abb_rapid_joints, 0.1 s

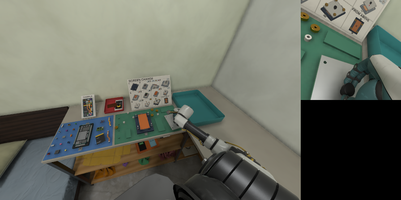R joints -10 46 101 18 -60 49, 408 -502 42, 0 0 -100, 84 -54 1, 18, tips 15 28 124, 23 61 125, 6 61 125, -10 40 59, -21 40 54. Torso joints 388. Base. Head -32 40. Camera 70 -50 695, 64 -40 -65, -52 -85 1
MoveAbsJ [-9.8,46.3,101.2,17.8,-60.2,49.1], vmax, fine, tool0;
g_MoveTo 17.8;
Set_thumb [15.0,28.2,124.2];
Set_index [23.5,60.9,125.4];
Set_middle [6.2,61.1,125.4];
Set_ring [-9.8,40.4,59.5];
Set_little [-21.2,39.8,53.9];
Set_torso [387.7];
Set_base [0.0,0.0,0.0];
Set_head [-31.6,40.0];

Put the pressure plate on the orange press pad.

MoveAbsJ [-10.4,47.7,102.5,18.6,-60.9,50.2], vmax, fine, tool0;
g_MoveTo 3.0;
Set_thumb [17.0,49.2,117.2];
Set_index [21.5,49.9,121.4];
Set_middle [5.7,50.6,121.2];
Set_ring [-9.8,41.5,57.3];
Set_little [-20.8,40.0,52.6];
Set_head [-31.4,40.0];
